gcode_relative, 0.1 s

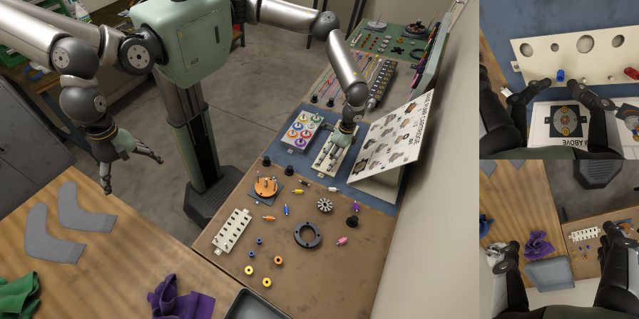R 325 -456 1267, 0 0 -100, 0 100 0, 126, tips 0 -75 145, 23 74 147, 0 74 147, -23 74 147. L 627 232 942, -1 -5 -100, 0 100 -5, 24, tips 0 22 145, 23 -102 129, 0 -20 146, -23 -102 129. Base. Camera 822 -515 1789, -46 42 -78, 73 68 -6

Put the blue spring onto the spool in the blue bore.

T2 G91 G1 X0.0 Y-0.1 Z-6.1 A0.2 B-0.1 C0.0 S20.7
T2 M100 (thumb) 0.0 -1.6 -0.5
T2 M100 (middle) 0.0 2.1 -0.4
